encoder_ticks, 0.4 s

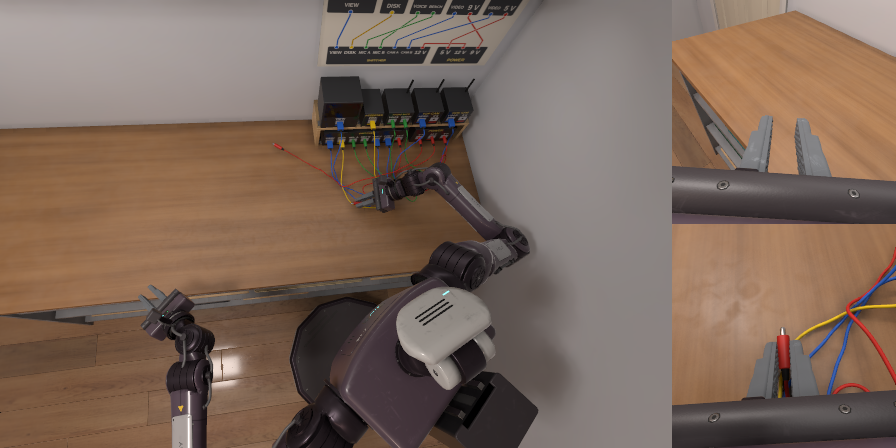R joints -39 49 34 112 -64 4 31, 384 -350 32, 48 52 -70, 74 -67 0, 10. L joints 20 75 -37 124 -9 -49 86, 579 299 185, 90 8 -42, 9 -100 0, 21. Torso joints 642. Base. Camera 232 145 1149, 13 -32 -94, -73 -67 12
1600,2602,2436,3320,1324,2098,2405,10,2276,2900,1626,3459,1949,1491,3031,21,642,0,0,2048

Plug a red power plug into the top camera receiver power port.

1546,2527,2589,3409,1293,2044,2537,0,2276,2900,1626,3459,1949,1491,3031,21,642,0,0,2048
